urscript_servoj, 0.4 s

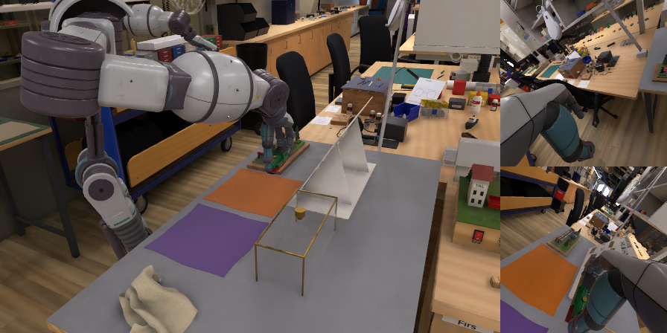R joints 91 107 -100 126 98 -42 -26, 392 -480 1052, 0 0 -100, 79 61 0, 92, tips 22 2 154, 33 115 155, 9 115 155. L joints 77 88 -74 130 60 -61 49, 523 403 1128, 0 0 -100, -100 0 0, 35, tips 21 -20 153, 21 -96 155, 9 -54 93. Torso joints 569. Base. Camera -97 -1350 1506, 38 82 -44, 90 -44 -3
servoj([1.5804, 1.8628, -1.7470, 2.1939, 1.7156, -0.7260, -0.4611]) # right
rq_move(58) # right
set_thumb([0.022, 0.002, 0.154]) # right
set_index([0.033, 0.115, 0.155]) # right
set_middle([0.009, 0.115, 0.155]) # right
servoj([1.3383, 1.5394, -1.2908, 2.2641, 1.0423, -1.0661, 0.8601]) # left
rq_move(180) # left
set_thumb([0.021, -0.020, 0.153]) # left
set_index([0.021, -0.096, 0.155]) # left
set_middle([0.009, -0.054, 0.093]) # left
set_torso([0.569])
set_base([0.000, 0.000, 0.0000])

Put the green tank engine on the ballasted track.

servoj([1.5327, 1.7578, -1.7306, 2.2903, 1.4745, -0.6745, -0.1316]) # right
rq_move(89) # right
set_thumb([0.021, 0.011, 0.154]) # right
set_index([0.034, 0.111, 0.156]) # right
set_middle([0.009, 0.110, 0.154]) # right
servoj([1.3386, 1.5403, -1.2904, 2.2648, 1.0426, -1.0653, 0.8602]) # left
set_index([0.022, -0.096, 0.155]) # left
set_middle([0.009, -0.055, 0.092]) # left
set_base([0.000, 0.000, 0.0001])
